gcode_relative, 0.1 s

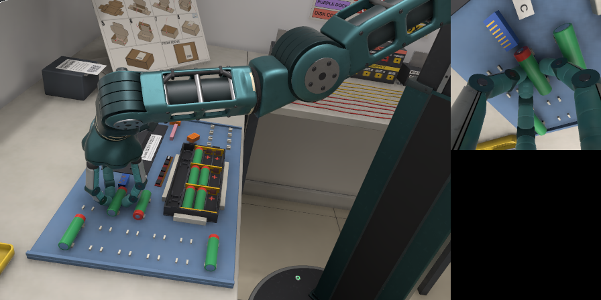R 567 -286 848, 3 -4 -100, 22 98 -3, 12, tips 0 -8 153, 23 13 156, -8 4 153. Base. Camera 769 194 1296, -59 -60 -54, -77 62 14

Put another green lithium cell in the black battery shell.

G91 G1 X0.0 Y0.0 Z0.0 A0.0 B0.0 C0.0 S0.0
